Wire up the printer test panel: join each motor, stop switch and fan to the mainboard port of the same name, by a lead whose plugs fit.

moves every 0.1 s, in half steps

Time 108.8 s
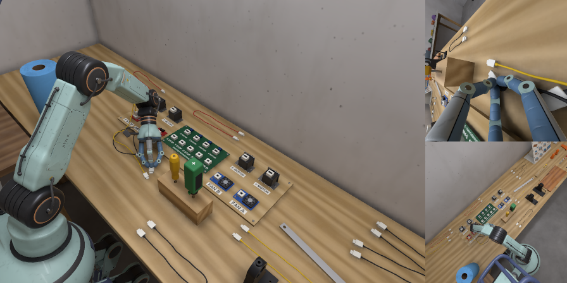C544 R451705429512560421491580560003t500493647i511503646m490503646e417606422

Rt500504498i494499498m507499498
Rt500506496i491498496m509497496
hold
Ri491498497
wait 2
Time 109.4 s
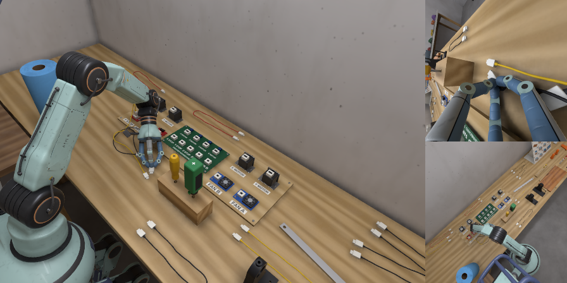C544 R451705429512560421491580560000t500494646i510502646m492502646e417606422

R501496497i493499497
R500488500t500499499i497502498m502502498
R497482512t500490500i505505500m494506500
R495480527t500484501i511508501m489508501
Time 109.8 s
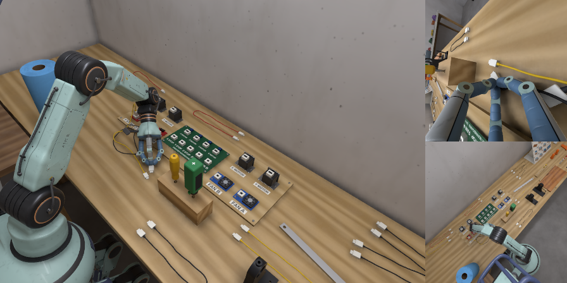C544 R451702431512560421491580560005t500490645i510505645m490505645e416606421

R496486529t500486502i511507502m489508502
R499496521t500492501m493505501
R501500511i503502500
hold
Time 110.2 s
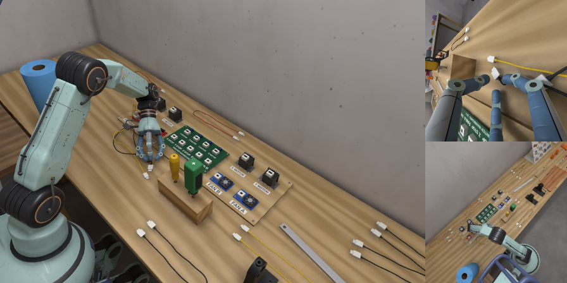C544 R451701434512560421491580560027t500479647i519511647m482511646e416607423

hold
hold
hold
R500478500500504500500t500498500i501501500m499501500
R500460500500510500500
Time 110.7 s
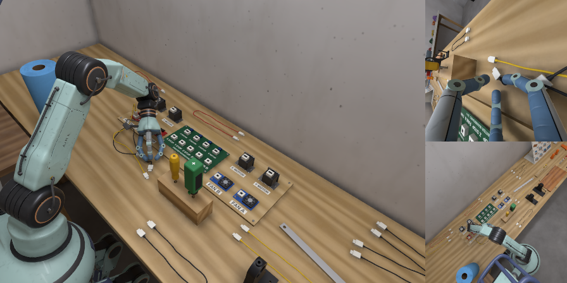C544 R451699434511560421492580560027t500478647i519511646m481511646e416606422

R504468500500520500500t500499500
R506492499500526500500m499500500
R505516496500518500500
R500532491498508501500
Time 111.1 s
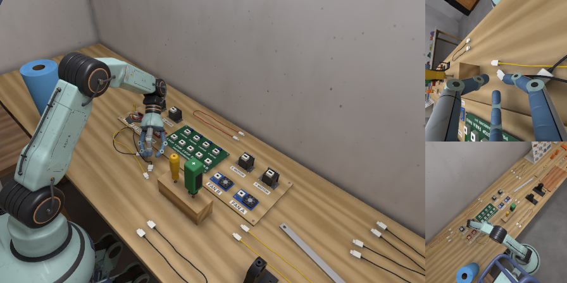C544 R451697434500560420500580560029t500477647i520512646m480512646e418607422

R498526492
hold
hold
R500502500
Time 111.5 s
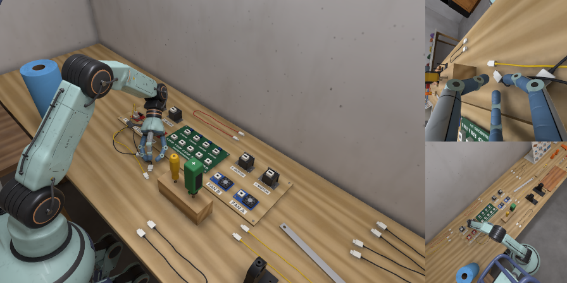C544 R451700433499560420501580560030t500477647i520512646m480512646e419608423

hold
R500500500
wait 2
Rt500494500i506503500m495503500
R500502496
